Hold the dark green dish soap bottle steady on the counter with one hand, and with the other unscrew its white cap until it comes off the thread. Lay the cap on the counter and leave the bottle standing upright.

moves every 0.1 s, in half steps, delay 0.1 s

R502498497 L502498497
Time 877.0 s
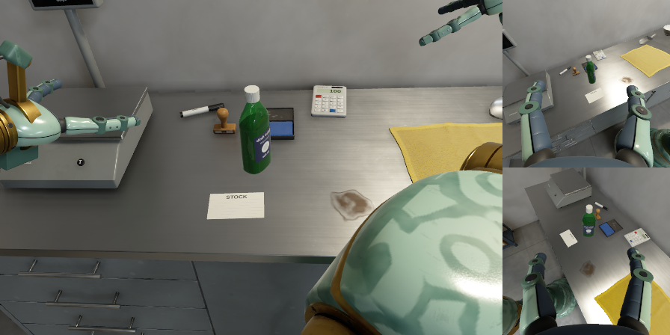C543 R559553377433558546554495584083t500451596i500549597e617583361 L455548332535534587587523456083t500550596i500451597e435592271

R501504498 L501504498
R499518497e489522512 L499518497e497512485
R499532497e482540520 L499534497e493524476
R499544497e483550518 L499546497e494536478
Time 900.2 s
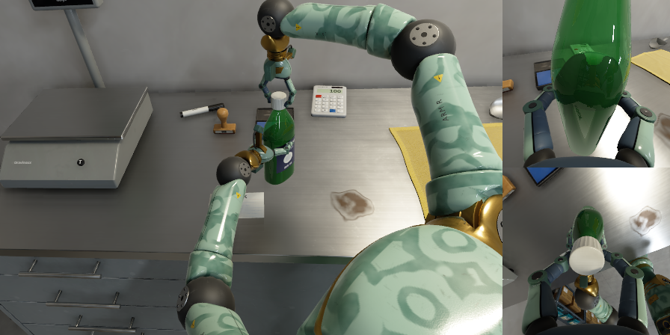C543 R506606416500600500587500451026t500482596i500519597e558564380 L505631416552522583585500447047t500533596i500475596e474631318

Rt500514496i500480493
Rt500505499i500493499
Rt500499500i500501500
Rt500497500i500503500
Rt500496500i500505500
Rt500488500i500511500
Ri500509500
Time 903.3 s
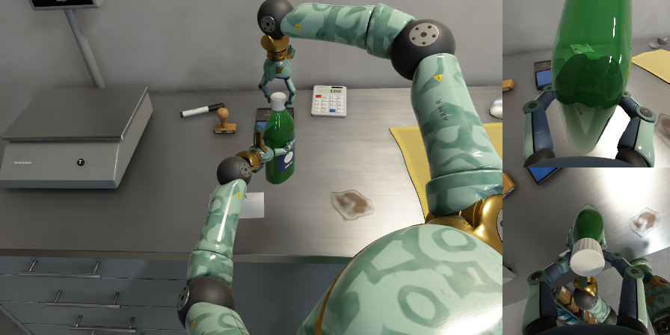C543 R506606416500600500590500457025t500483595i500519596e558564380 L505631416551522583585500447047t500533596i500475596e474631318

R500496496501404498500
R500496496500396500500
R500496496500392500500e498516508
R501496494502392501500
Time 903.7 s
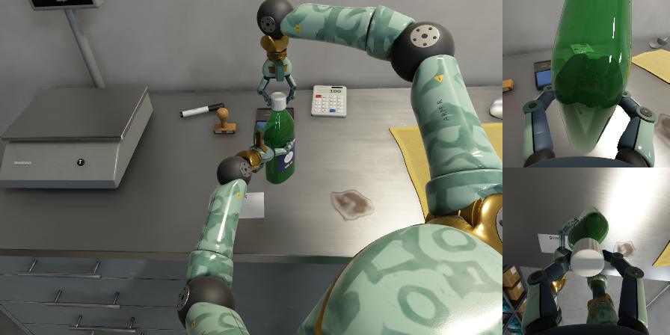C543 R506606416500600500597500522025t500483595i500519596e559566380 L505631416551522583585500447047t500533596i500475596e474631318

R501496494502392501500
R500496496500392500500
R500496496501392498500
R500494496501392498500e497516505
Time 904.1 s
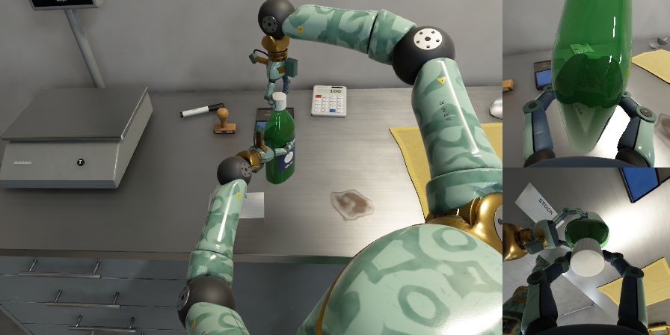C543 R506606416500600500550500587025t500483595i500519596e560568382 L505631416551522583585500447047t500533596i500475596e474631318

R503494495500394500500
R502492497500394500500
R500488496500396500500
R501488494500414500500
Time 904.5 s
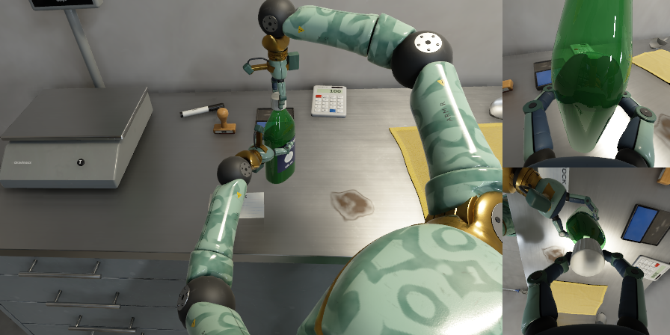C543 R507605416500600500471500596025t500483595i500519596e560570383 L505631416551522583585500447047t500533596i500475596e474631318

R502496497500440500500
R501500498500468500500
hold
hold
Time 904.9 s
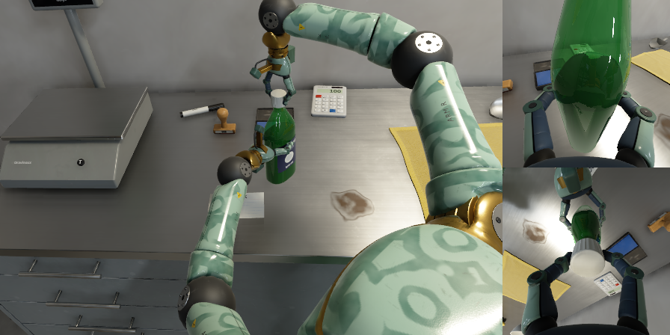C543 R507604416500600500430500571024t500483595i500519596e560570383 L505631416552522583585500447047t500533596i500475596e474631318

R500492496
R500486496
R500480496
R500474496
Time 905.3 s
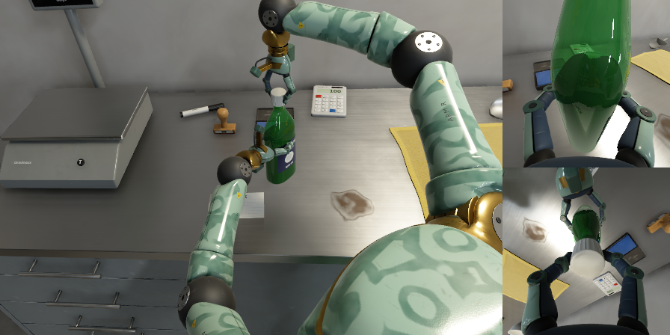C543 R507603416500600500430500571024t500483595i500519596e560569382 L505631416552522583585500447047t500533596i500475596e474631318

R505464496
R515458497 L497498496
R547472498502504501500e536500502 L497494496
R579496498502512501500 L497488496
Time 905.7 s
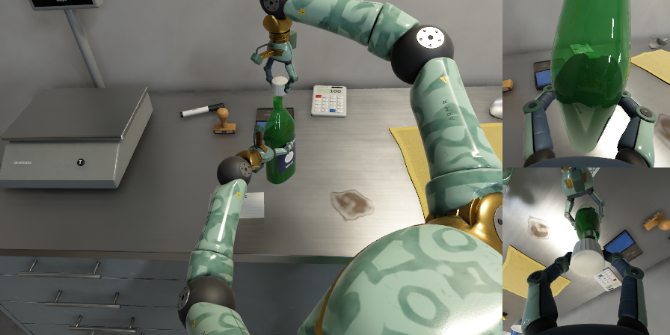C543 R508596416500600500430500571024t500483595i500519596e559567381 L505631416552522583585500447047t500533596i500475596e474631318

R593516497500518500500e583510498 L497480498500498500500
R591534496500522500500e581514495 L491472500
R575556496500522500500e570530498 L482474504500494500500i500531489
R557578497500522500500e555540501 L473482508502490501500
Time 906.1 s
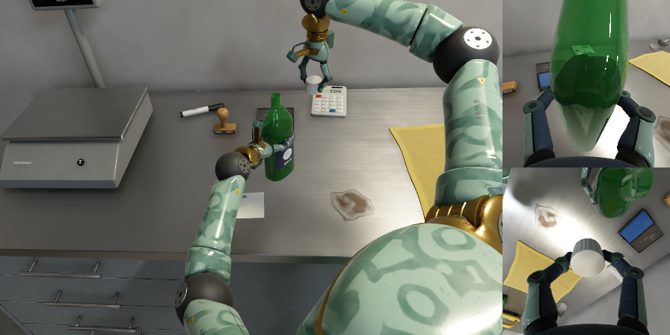C543 R527599417499600500439499579024t500483595i500519596e578569381 L504628417551522583585500448047t500532596i500474597e473629319

R535592499501524498500t500531480i500458463e537544503 L465490513501488498500
R518598496501524498500 L463496516501488498500
R509600496500524500500 L467502514500490500500
R504600497500522500500e496518507 L472508510500490500500
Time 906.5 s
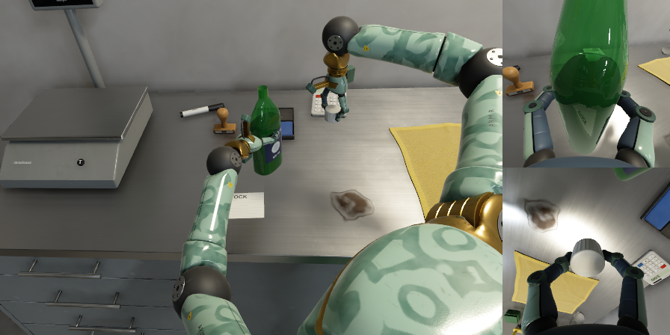C543 R536619417500600501454500589024t500483595i500519596e588578381 L497627420544522587589499455047t500532596i500474597e473627320

R500600496500516500500e484504507 L481510505
R500598496500510500500e476502510 L487512502502496501500
R499586497500506500500e471504511 L494510499
R499570497e471506511 L498506495
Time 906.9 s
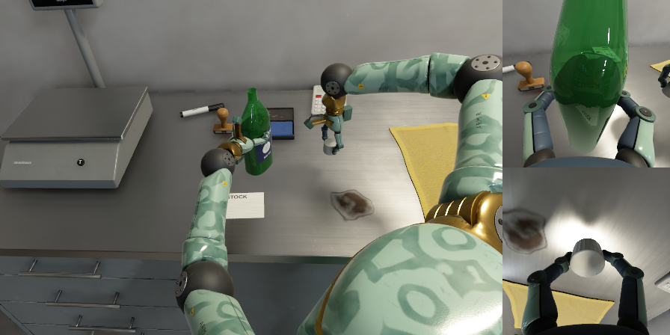C543 R536642417500600500466500594024t500483595i500519596e587581382 L492630423539522589592500460047t500532596i500474597e474626321

R500548496e477504508
R501528498e481500505
R501516498e484500505
R499508497e487496502
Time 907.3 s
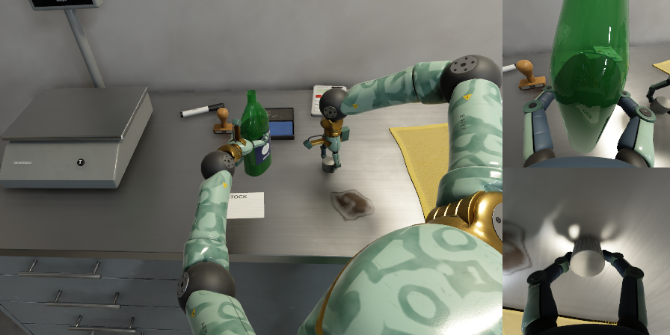C543 R536654417500600500467500594024t500483595i500519596e582581384 L491631423539522590592500460047t500532596i500474597e474626321

hold
hold
L500496496
hold
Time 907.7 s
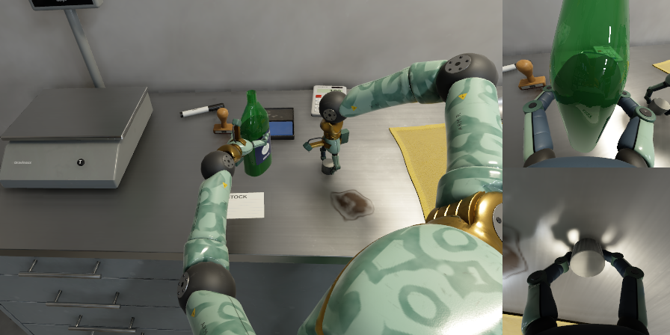C543 R536655417500600500467500594024t500483595i500519596e581581384 L491631423539522590592500460047t500532596i500474597e474626321

hold
R500498496 L501496494
Rt500527485i500461471 L501498494t500480497i500527491
Rt500513495i500479492 Lt500491500i500512498
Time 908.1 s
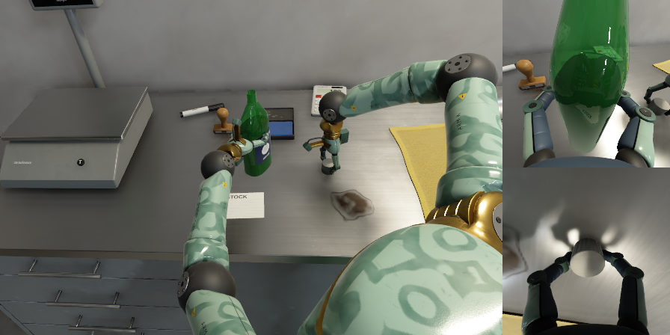C543 R536655417500600500467500594024t500483595i500519596e581581384 L491631423539522589592500460047t500532596i500474597e474626321

R500498496502502501500t500499500i500500501 L500500496t500501500i500499500
Rt500498500i500502500 L500500496501500503500t500502500i500497500
R501498498500502500500t500496500i500504500 Lt500503500i500496500
R501498498500504500500t500486501i500513500 L500498496501500503500t500510500i500484500
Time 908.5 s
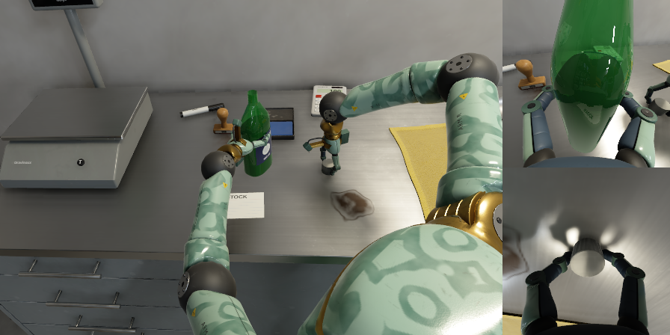C543 R536655417500600501468499595029t500481595i500521597e581581384 L492631423539522590592501460053t500536596i500473597e475626321

Rt500483501i500515500 Lt500515500i500479500
R500488496500498500500t500488501i500511500 L497494485t500511500
R500474496500494500500 L492492473500500496500
R498454495510496503500t500499500i500501500 L482486454498500495500t500499500
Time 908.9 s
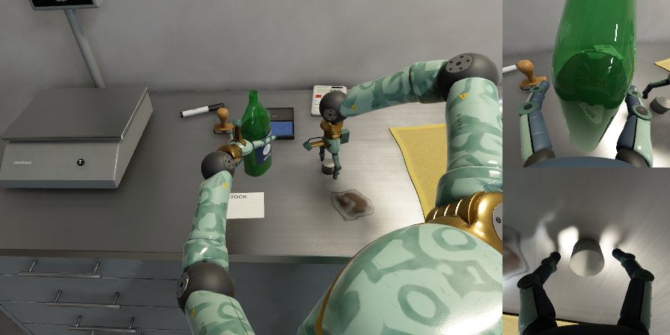C543 R536654417500600500469500595058t500465597i500534597e581580384 L491631423538522590592502460083t500551596i500453597e473627320

R501436494524500506500 L476476436
R502428492538500510500 L472468427
R503430490550500514500 L472464427
R503438490550500514500 L476464436
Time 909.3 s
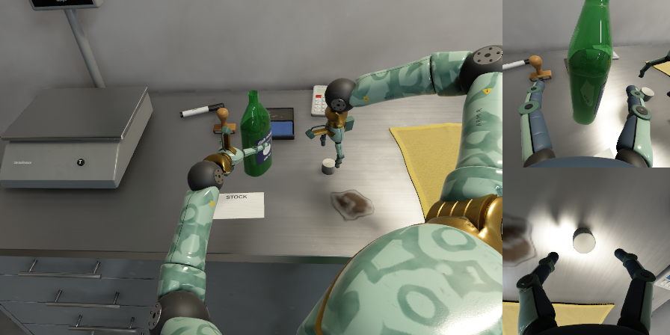C543 R536642417495598517468482593060t500464597i500535597e589576379 L486627411539522589592500460083t500550596i500451597e463631310

R501448489543500513500e543516480 L481466448
R502462492527500508500 L485474464
R503474495514500503500 L492482477
R500486496 L496490486
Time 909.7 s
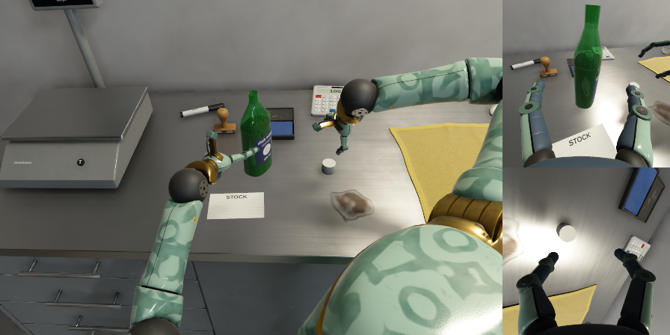C543 R536630415486588546471452583060t500464597i500535597e600578374 L481620400539522589592500460083t500549596i500451597e455632302

hold
L499498497
R502498497 L499498497
hold
